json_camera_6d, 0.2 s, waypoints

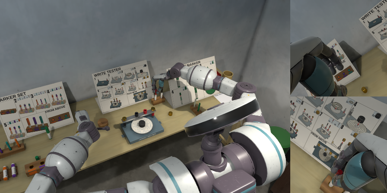R 81 -43 1802, -18 83 53, -67 -50 55, 4, tips 22 44 154, 34 67 156, 9 70 156. L -357 158 1410, -30 42 86, 39 87 -29, 38, tips 21 -29 153, 34 -87 155, 9 -87 154. Base. Camera 1309, 1 -74 -67
{"right": {"position": [0.081, -0.043, 1.802], "rotation": [-0.723, 0.253, -0.643, -0.667, -0.501, 0.552], "gripper": 0.004, "thumb": [0.022, 0.044, 0.154], "index": [0.034, 0.067, 0.156], "middle": [0.009, 0.070, 0.156]}, "left": {"position": [-0.357, 0.158, 1.410], "rotation": [0.871, -0.248, 0.424, 0.392, 0.872, -0.294], "gripper": 0.038, "thumb": [0.021, -0.029, 0.153], "index": [0.034, -0.087, 0.155], "middle": [0.009, -0.087, 0.154]}, "base": [0.000, 0.000, 0.000]}

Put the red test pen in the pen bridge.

{"right": {"position": [0.081, -0.042, 1.802], "rotation": [-0.723, 0.253, -0.643, -0.667, -0.500, 0.553], "gripper": 0.000, "thumb": [0.022, 0.051, 0.151], "index": [0.033, 0.065, 0.154], "middle": [0.009, 0.068, 0.153]}, "left": {"position": [-0.357, 0.158, 1.410], "rotation": [0.871, -0.248, 0.424, 0.392, 0.872, -0.294], "gripper": 0.038, "thumb": [0.022, -0.029, 0.154], "index": [0.034, -0.088, 0.155], "middle": [0.009, -0.086, 0.154]}, "base": [0.000, 0.000, 0.000]}
